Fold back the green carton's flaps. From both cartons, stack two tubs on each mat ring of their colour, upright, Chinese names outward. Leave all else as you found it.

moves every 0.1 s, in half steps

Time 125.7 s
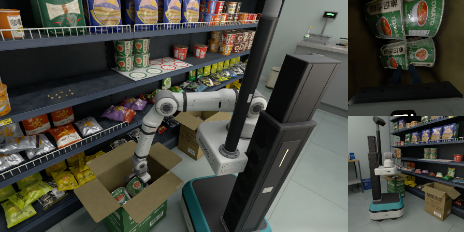C532 R469747449506598518429492570022e496602441

R496524498511500492500
R495542496518500487500
R495554496519500486500
R498556501515500489500
R503548508508500494500
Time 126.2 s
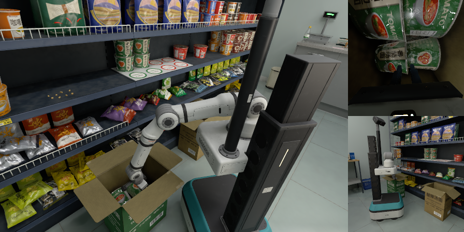C532 R468758449516594530428490569022e499619436

R504536509
R504528509
R503520508
R501512504
R502510503501500502478
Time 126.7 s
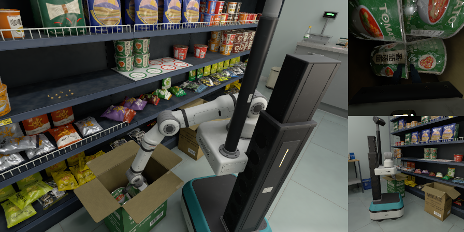C532 R469764450517593531428490569022e500627437

hold
hold
hold
hold
hold
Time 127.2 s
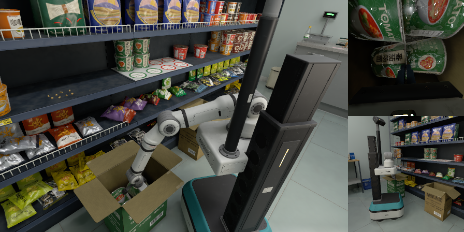C532 R469764450516593532428489569004e500627437

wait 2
R503506500
R503502500
R502492499
R499478498
R496456495
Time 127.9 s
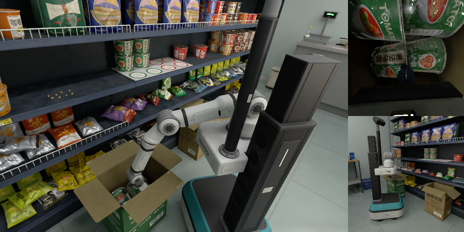C532 R469763451516593532428489569004e500624437

R494434495499498498500
R495424496
R496416498499500498500
R497414500
R496412501
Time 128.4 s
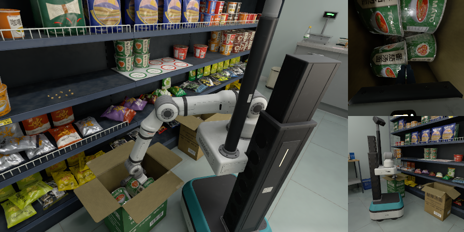C532 R468743450516594531428490568003e497604437

R492410503502500503500
R488402507504500509500
R484394509507498517500
R481386511512496523500
R480382510513496528500
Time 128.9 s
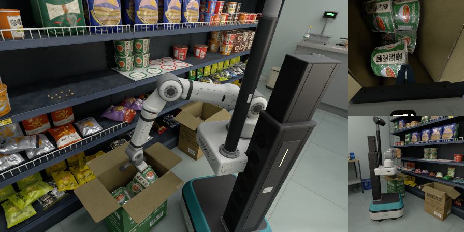C532 R464718451505593535428478566004e499578436

R481380509511496529500
R492378506511496529500
R502376499514496529500
R512376493517496530500
R517378490517494530500
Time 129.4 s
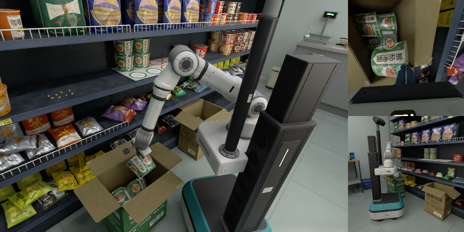C532 R463686452478586545435452560003e511550432

R518384497513494528500
R514390509506494522500
R507402537499492513500
R498412561494490505500
R491420583492488499500
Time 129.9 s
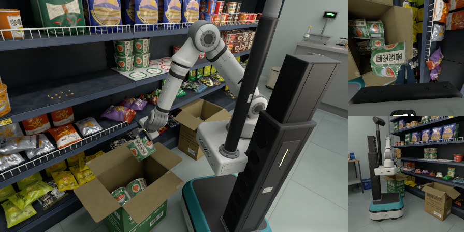C532 R466659458461580546440440554003e528528438

R490422594490484497500
R492420597492480499500
R495418598494478502500
R496416597499476506500
R499414597501478509500
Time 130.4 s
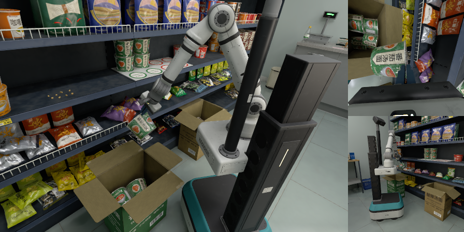C532 R464638483454582533431443545003e545514457

R504412596503480510500
R508410596504482512500
R512408595505486514500
R514410594505488514500
R515416585505492514500
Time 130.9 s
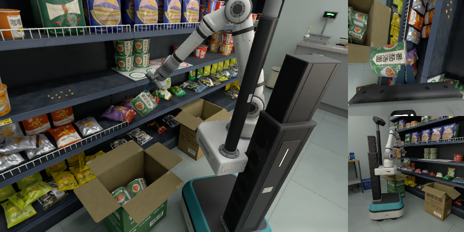C532 R467615508441576527431435533003e563506465

R515422581504496512500
R517422581504498512500
R520418589505500511500
R520416599505502511500
R518420603504506509500
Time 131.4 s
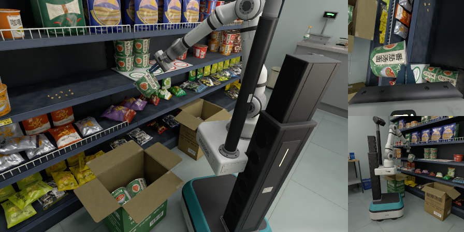C532 R472595530433569528438427529003e574504468

R513426607504510505500
R510432609504514502500
R504444604504516502500
R499456590504514502500
R497470567504512502500
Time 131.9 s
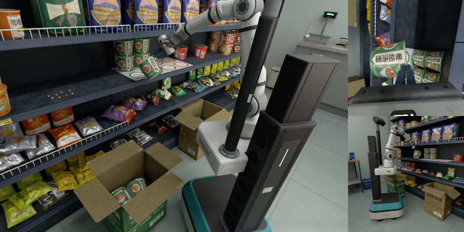C532 R474579557435566537443425533003e573505475

R497482540503508500500
R499490518
R499494506501502502500
hold
hold
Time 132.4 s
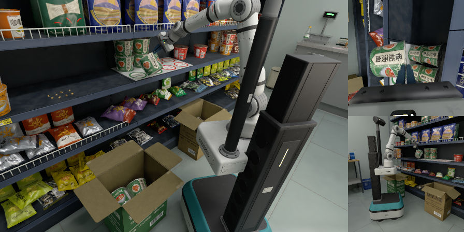C532 R474577563436565541445424535003e572506477

hold
R490502510
R479508523
R461514541501498504500
R448516555504498509500
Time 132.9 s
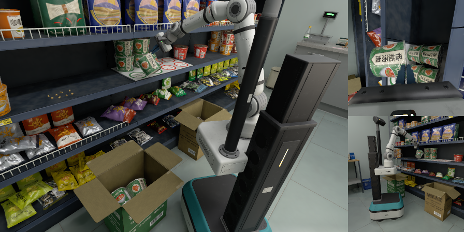C532 R469578567435565540445424535003e568508481

R447518556508500511500
R454518549509500513500
R469514532508500514500
R484514522507500512500
R494516512506502508500
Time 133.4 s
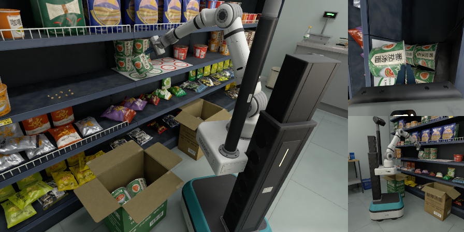C532 R459583578429555543453417529003e559515490

R498518507
R500516500502500503500
R504512495504498505500
R507516490503498508500
R513520488504500509500
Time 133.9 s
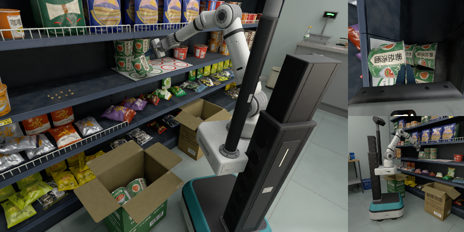C532 R460586578426550546458413526004e559515491

R517522485505500514500
R521526485509498519500
R526530481511498522500
R532534479515500524500
R532538479516502525500
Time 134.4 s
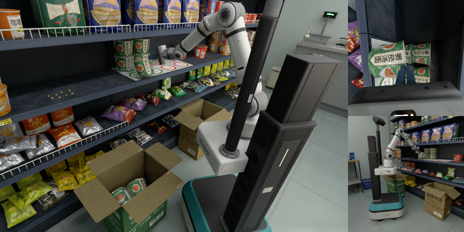C532 R467589574419529550475404516004e562514490

R533538484517502527500
R526534488515500524500
R515528494513500518500
R497516500509500513500
R478508511506500508500
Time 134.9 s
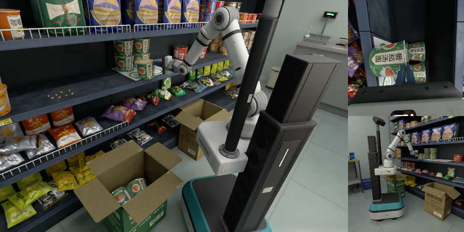C532 R472596571415506553494400503003e558519497

R456504525
R448502531
R450504529501500504500
R459508525502500506500
R475510516504500505500
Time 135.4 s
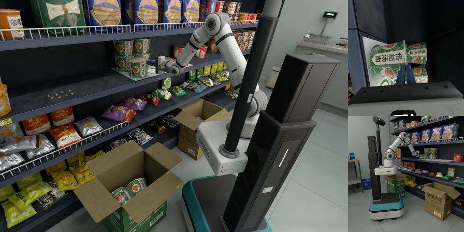C532 R461598578415502553498400501003e551526502

R488508507504500505500
R498506501
hold
hold
R500502500499500498513
hold
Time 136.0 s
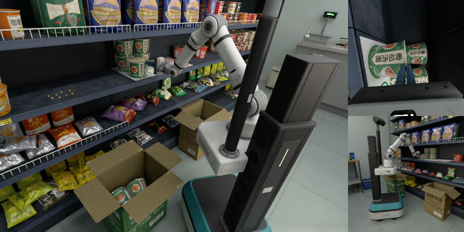C532 R459599579415499553501400500003e549528503

hold
hold
hold
hold
R502500499
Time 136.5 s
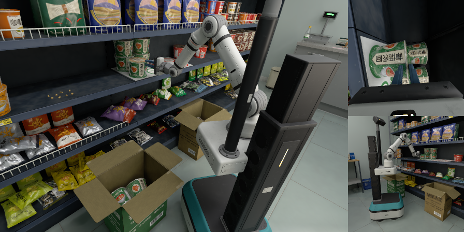C532 R459599579415500553500400500016e549528503

R506500495
R519496486
R537490476
R547496459488498497506
R544516441471494491500
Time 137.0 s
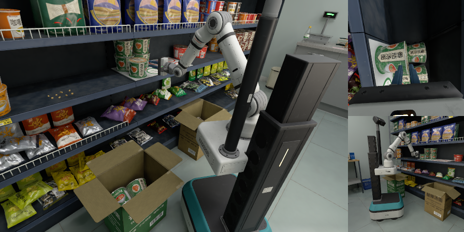C532 R467599572415504552499400506022e553524500

R529546424454490484500
R511580410438490476500
R498602402433494469500
R493608399439496468500
R490610401447498464500
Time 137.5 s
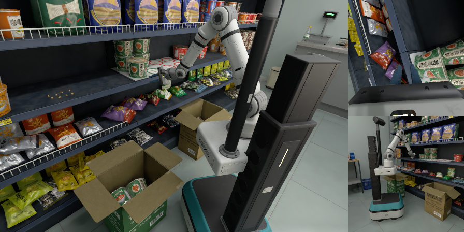C532 R469621548418547534476419554022e555518492

R490608401454500464500
R487604401463502463500
R487602401467502462500
R487602401475502462500
R488600402480502463500
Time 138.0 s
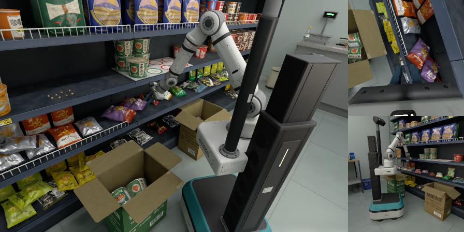C532 R465649523441579517455451575022e543523487

R487598401486502463500
R488596402491504464500
R490594401497502465500
R490592401502500469500
R493592401506500471500
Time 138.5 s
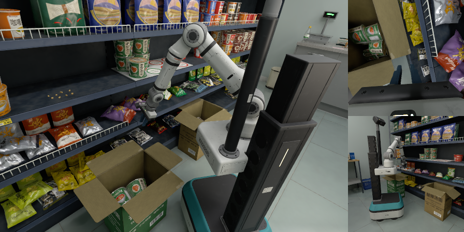C532 R462673497468594514445469577022e524535477

R493592401510500473500
R495588402513498478500
R495586402516496481500
R496584404518494484500
R501584403521492487500
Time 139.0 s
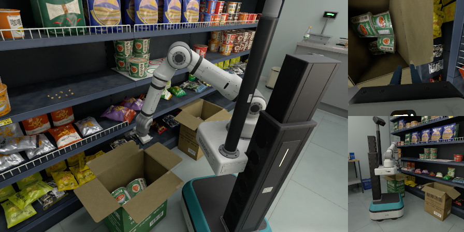C532 R460696472484595527437469571022e508553457

R503586409519492491500
R505590422515494494500
R504596445512496496500
R503604470
R502610489
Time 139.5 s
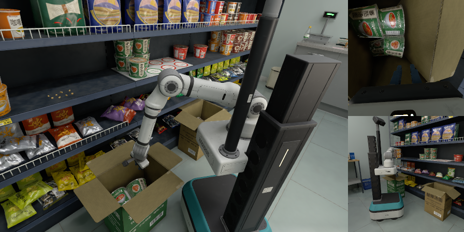C532 R461722457487592537433464565022e499577439

R502614499
R500610500
R500604500
R500584500
R500556500
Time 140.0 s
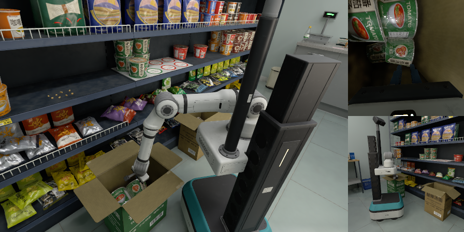C532 R461747457487592537433465565022e497603438

R500526500
R501508502500498500500
R500500500
R500500500
hold
R499498498498504501540
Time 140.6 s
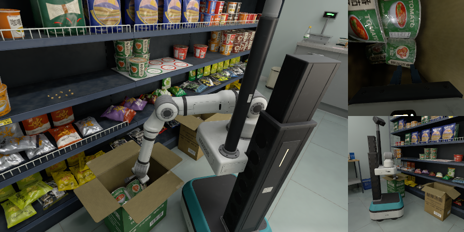C532 R462750457487592537433465565022e497607438

R499494496494510499540
R499488491489520498540
R497482485482530499540
R497482482479532498540
R498486487483524497540
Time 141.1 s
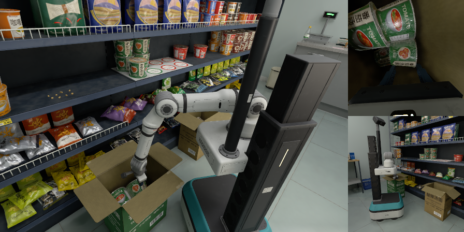C532 R461747454494596528446474580061e496603441

R499492491492514499540
R499496496497506500540
hold
hold
R501500502
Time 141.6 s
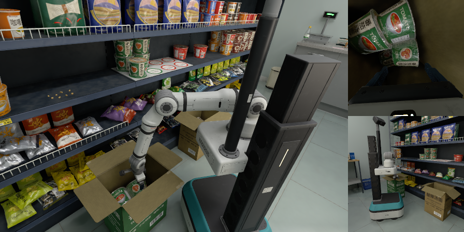C532 R461745453496597524451477584106e496602442

hold
hold
R500514503
R498530507
R497550512
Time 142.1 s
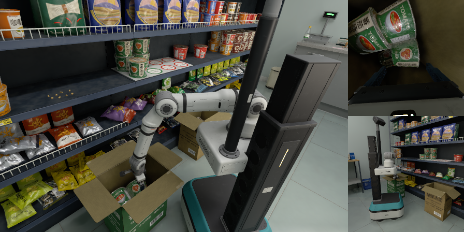C532 R461748454496597524451477584110e496605442

R496560515
R498562514
R498552511
R497542510
R497534510
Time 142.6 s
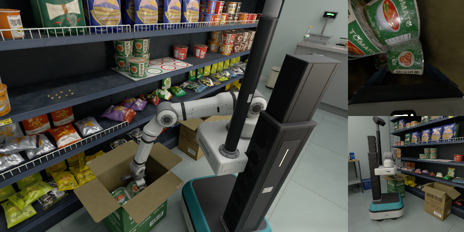C532 R460763457497597524451477584110e498620445

R498526507
R499518506
hold
R500502500498500501460
R500498497498500501460
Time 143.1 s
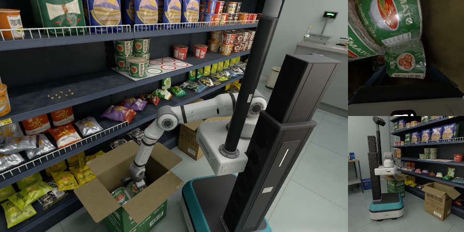C532 R460767458496597524451477584110e499625446

R502498496500500500460
R502498496500498500460
R502498493500498500460
R505500494500500500460
R508502494499500498460
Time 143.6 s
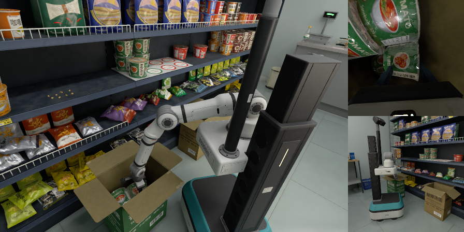C532 R459766458495597524451476584068e499624445

R511504495499500498460
R504498495499500498464
R505498494
hold
R506502495
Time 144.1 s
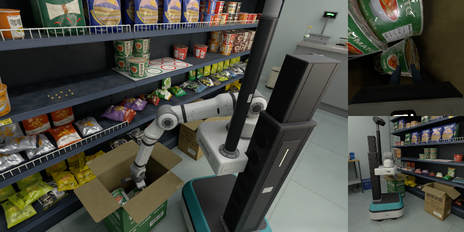C532 R460765456496597524451477584023e499623444

R505496496
R502476496
R498452497
R496428491
R499420488
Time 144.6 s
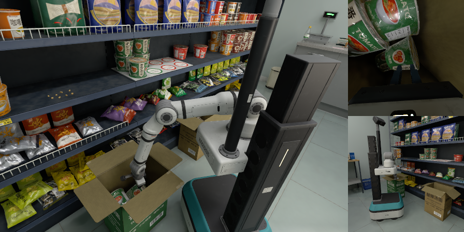C532 R461757455496597524451477584022e497613443

R502432489
R502452493
R502476496
hold
hold
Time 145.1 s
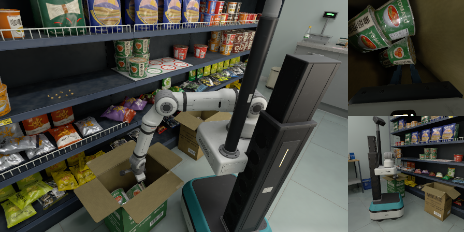C532 R461746453496597524451478584022e496602442

R500500500
R498500501
R498506504504496502500
R496516508506490505500
R494532512511482509500
